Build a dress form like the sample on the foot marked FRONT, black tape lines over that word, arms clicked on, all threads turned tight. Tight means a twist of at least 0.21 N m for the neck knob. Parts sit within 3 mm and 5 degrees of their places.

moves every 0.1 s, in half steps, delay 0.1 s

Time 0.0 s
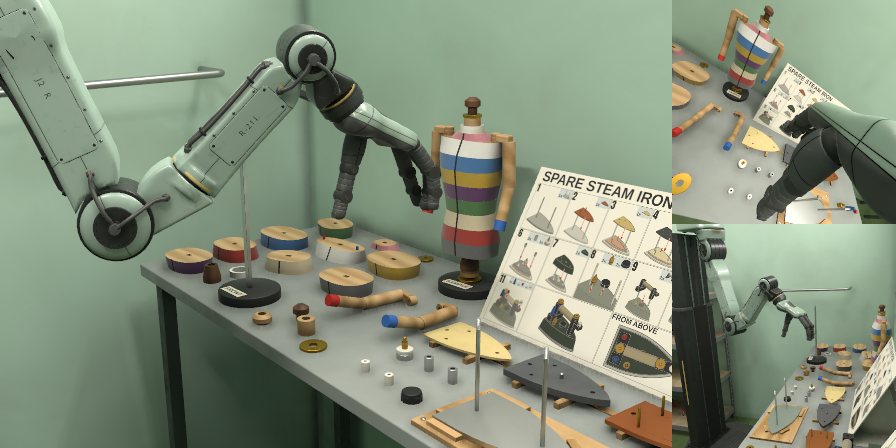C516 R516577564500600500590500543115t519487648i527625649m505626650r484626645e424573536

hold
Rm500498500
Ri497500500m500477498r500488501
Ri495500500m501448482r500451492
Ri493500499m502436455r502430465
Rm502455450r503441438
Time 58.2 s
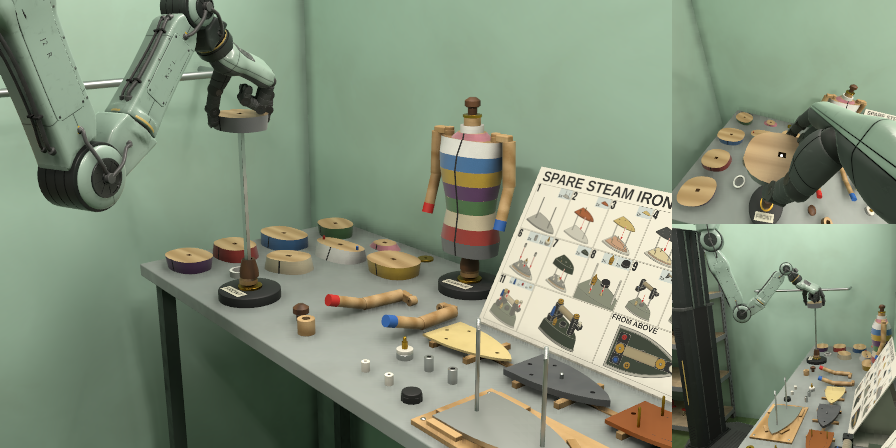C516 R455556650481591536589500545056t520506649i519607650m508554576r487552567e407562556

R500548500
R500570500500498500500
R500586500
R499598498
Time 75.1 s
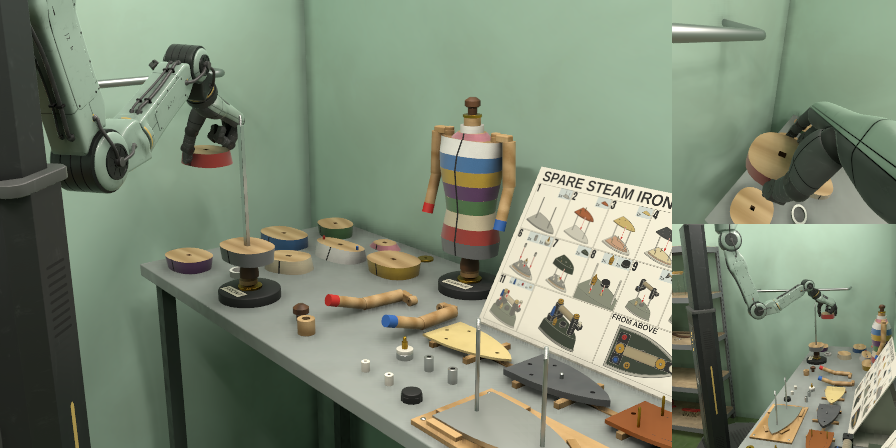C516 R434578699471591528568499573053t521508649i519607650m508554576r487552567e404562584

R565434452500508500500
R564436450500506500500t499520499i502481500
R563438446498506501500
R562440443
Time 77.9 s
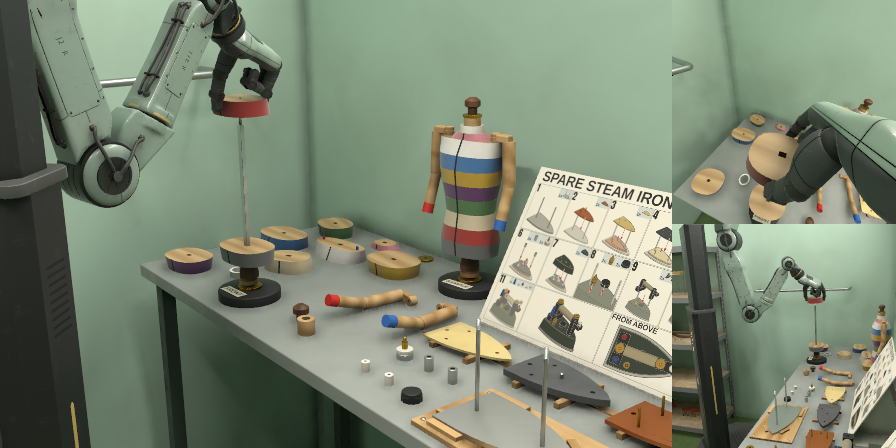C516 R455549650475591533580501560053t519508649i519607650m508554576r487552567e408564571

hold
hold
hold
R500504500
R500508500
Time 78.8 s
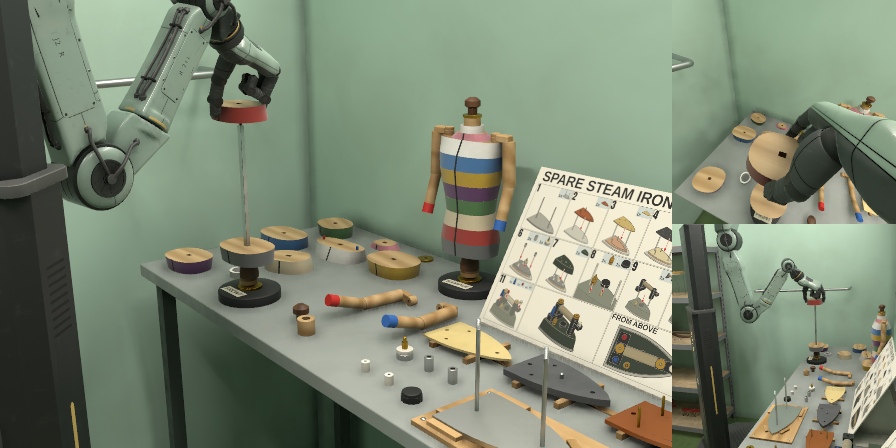C516 R455552650474591532580501560053t519508649i519607650m508554576r487552567e406564570

R500510500
R500508500
R500508500
R500510500
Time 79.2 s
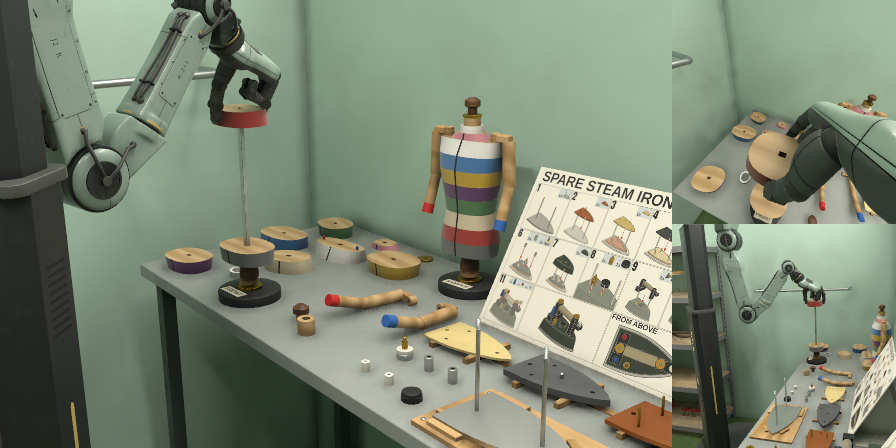C516 R455554650474591532580501560053t520508649i519607650m508554576r487552567e405565568

R500510500
R500508500
hold
hold
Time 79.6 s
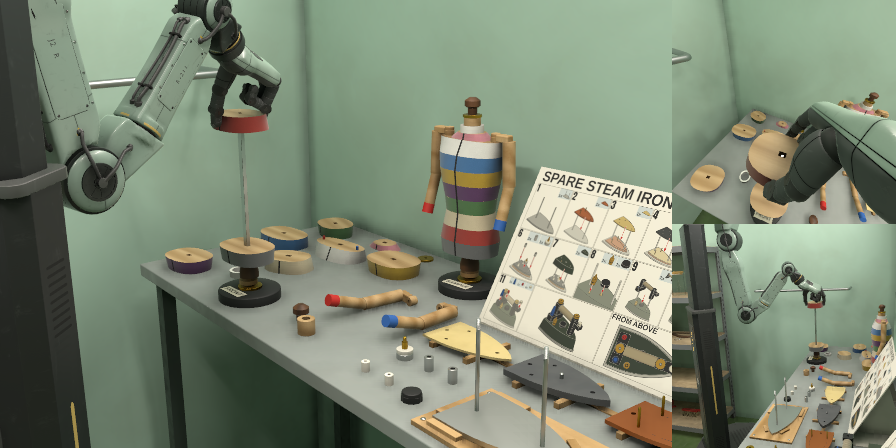C516 R455556650474591532580501560053t520508649i519607650m508554576r487552567e404565567

R499500498
hold
R500502500
R500520500
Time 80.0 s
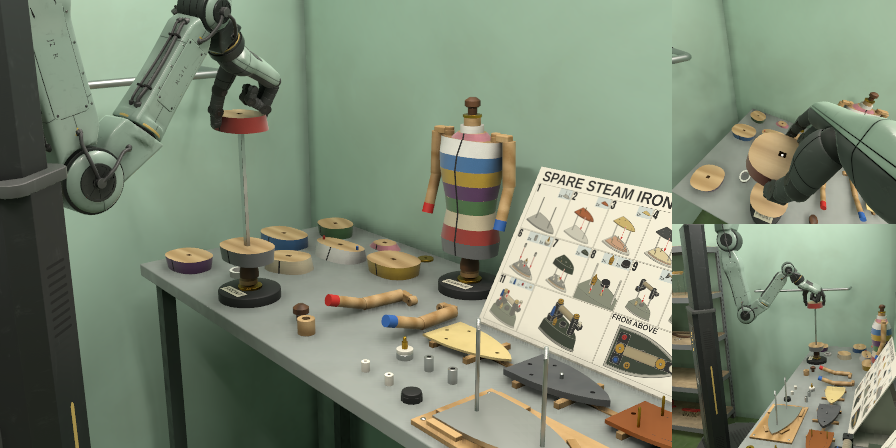C516 R455556650474591532580501560053t520508649i519607650m508554576r487552567e403565567

R500540500
R500560500
R500576498500498500500
R500588498
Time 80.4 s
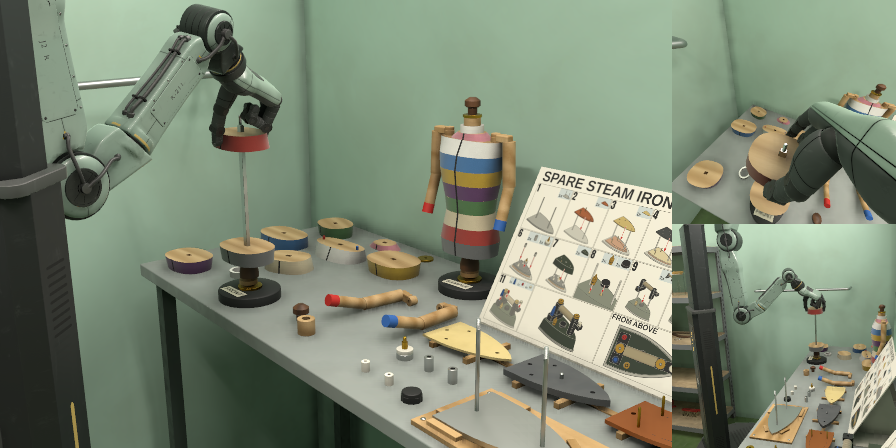C516 R455572650474591532579502561053t520508649i519607650m508554576r487552567e397566561

R500594500
R498598500500500498500
R498598500
R498596500
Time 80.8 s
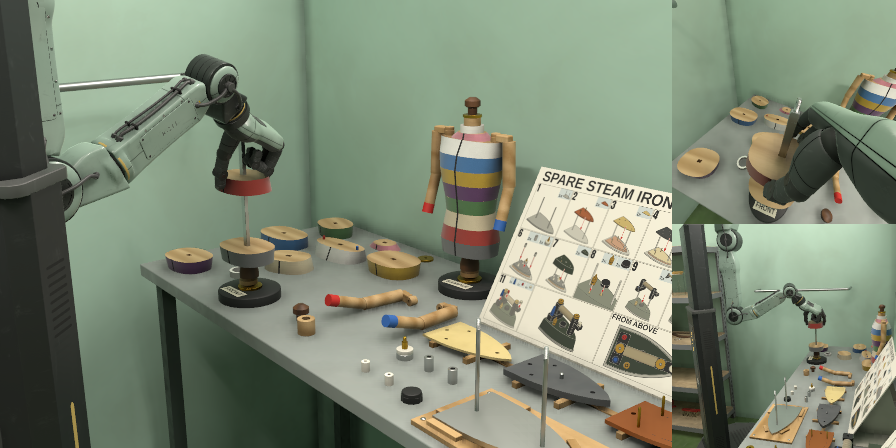C516 R455593650474591531579501562053t520508649i519607650m508554576r487552567e390566553

R500592500
R500580500500498498500
R500566498
R500550498
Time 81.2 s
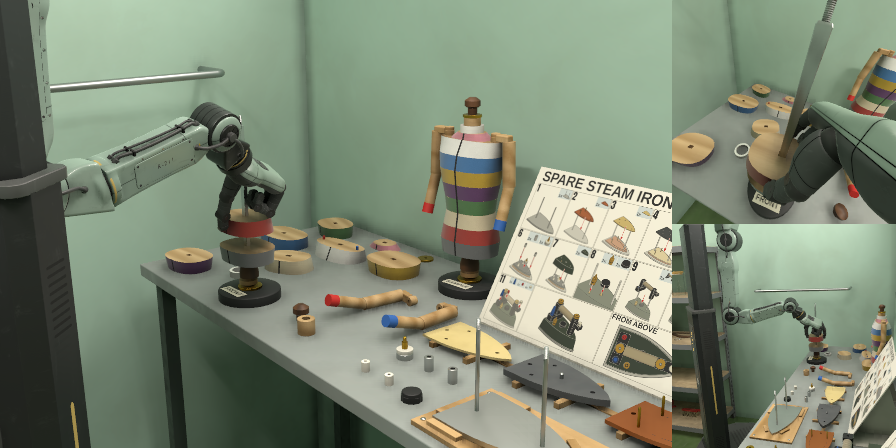C516 R455610650474591531578501563053t520508649i519607650m508554576r487552567e387566551

R498532500
R498514500
R500504500t501515499i501485500
R500500500t500505500i500495500
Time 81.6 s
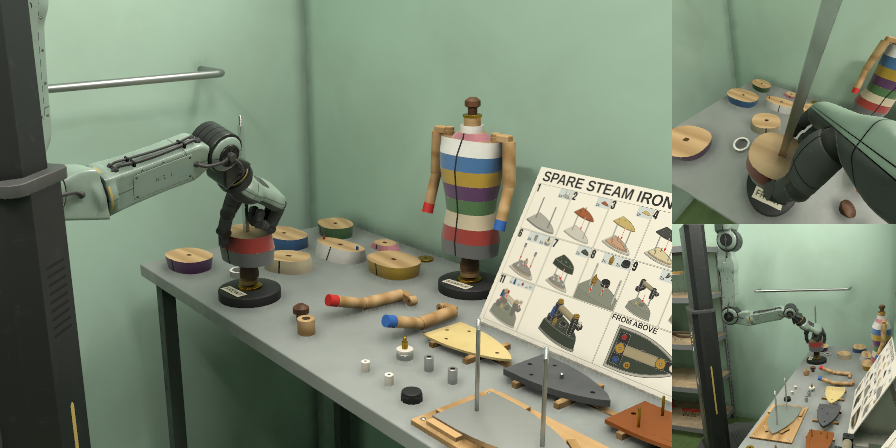C516 R455613650474591531578501562054t520508649i519608650m508554576r487552567e387566550

Rt500499500i500501500
hold
Rt500499500
Rt500499500i500501500
Rt500497500i500502500
Rt500492500i500507500m500499504r500498503
Ri500506500m500499508r500497507
Ri501502500m500498509r500497508
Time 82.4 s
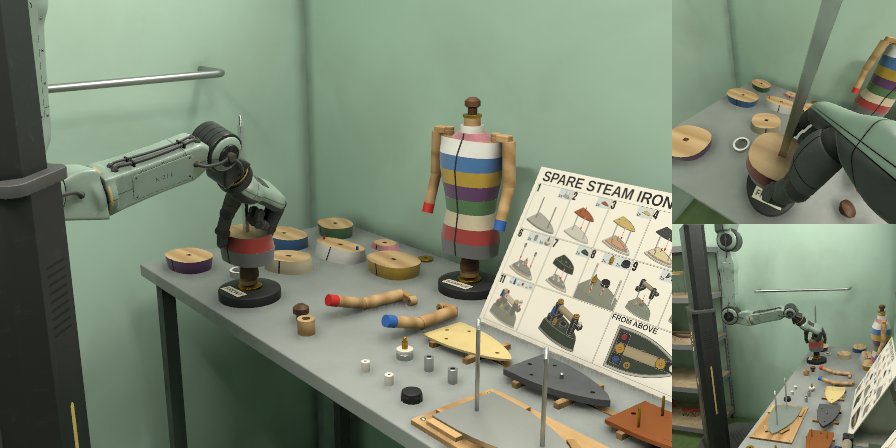C516 R455613650474591531578501562064t520501649i519614650m508553578r487550569e387566550

Rm500500507r500499507
Rm500500505r500500505
Rm500501504r500500504
hold
